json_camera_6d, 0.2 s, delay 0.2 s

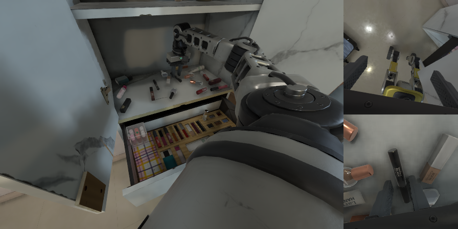R 25 -228 678, -9 59 81, -87 34 -34, 28. L -371 21 40, 1 70 72, 57 -59 57, 110. Base. Head -50 45. Camera 1314, 0 -71 -71
{"right": {"position": [0.025, -0.228, 0.678], "rotation": [0.478, 0.734, -0.483, -0.874, 0.342, -0.344], "gripper": 0.028}, "left": {"position": [-0.371, 0.021, 0.040], "rotation": [-0.819, -0.403, 0.408, 0.573, -0.593, 0.566], "gripper": 0.110}, "base": [0.000, 0.000, 0.000], "head": [-0.874, 0.785]}

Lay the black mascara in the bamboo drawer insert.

{"right": {"position": [0.025, -0.223, 0.683], "rotation": [0.478, 0.735, -0.482, -0.874, 0.342, -0.345], "gripper": 0.028}, "left": {"position": [-0.371, 0.021, 0.040], "rotation": [-0.819, -0.403, 0.408, 0.573, -0.593, 0.566], "gripper": 0.110}, "base": [0.000, 0.000, 0.000], "head": [-0.872, 0.785]}
